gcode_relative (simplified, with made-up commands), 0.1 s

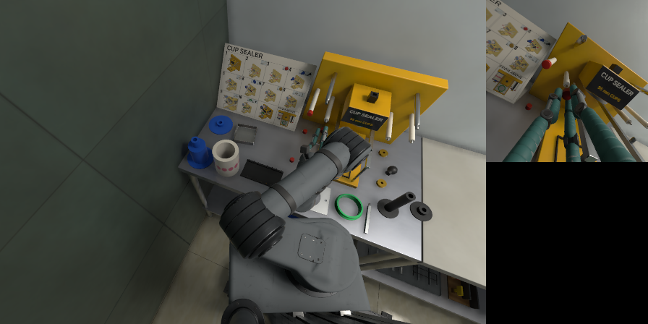R 518 -150 176, 91 -41 0, -10 -23 97, 19. Base. Head -1 60. Camera 6 168 839, 50 -1 -87, -2 -100 0

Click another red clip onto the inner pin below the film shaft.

G91 G1 X3.8 Y-1.8 Z0.0 A0.0 B0.0 C0.0 S0.0
